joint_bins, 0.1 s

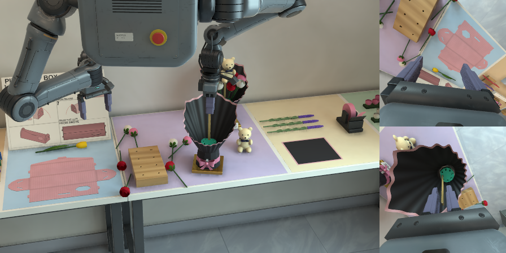R joints 78 45 -121 121 -58 -27 77, 305 -215 249, 1 0 -100, -99 12 -1, 20. L joints -19 27 -34 129 51 -103 31, 251 208 258, 0 0 -100, -63 78 0, 94. Torso joints 660. Base. Camera -1530 -168 1227, 87 1 -50, 2 -100 1

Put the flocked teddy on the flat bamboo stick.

134 131 131 134 121 134 131 55 128 130 116 123 123 136 134 146 128 128 128 128
